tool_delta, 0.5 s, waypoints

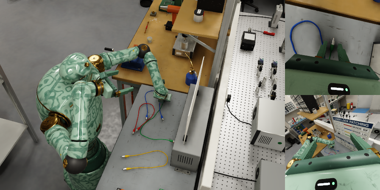R -101 910 900, 76 29 58, 58 8 -81, 110. L 123 1449 1260, 15 86 49, 94 2 -34, 34. Base. Camera 1475, -1 75 67, 100 1 0

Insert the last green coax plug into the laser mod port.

R500500500 L496500509500500500500 B500500500
